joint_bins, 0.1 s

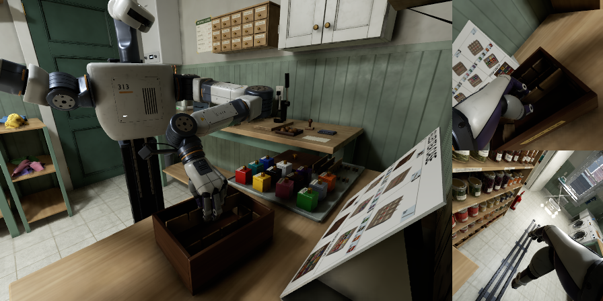R joints 146 65 -117 115 -97 114 -78, 444 -392 355, 0 0 -100, 42 -91 0, 96, tips 15 -12 123, 21 106 124, 4 106 125, -13 107 122, -28 104 102. L joints 83 24 -97 103 41 -85 91, 572 49 62, 4 7 -100, -99 -12 -5, 1, tips 15 -38 124, 24 -55 125, 6 -54 125, -10 -42 57, -22 -41 52. Torso joints 663. Base. Camera 970 -127 376, -82 48 -32, 51 86 -1

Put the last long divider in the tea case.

128 128 128 128 128 128 128 255 128 128 128 128 128 128 128 128 128 128 128 128 128 128 128 127 128 128 127 127 128 128 0 128 128 128 128 128 128 128 128 128 128 128 128 128 128 128 128 128 128 128
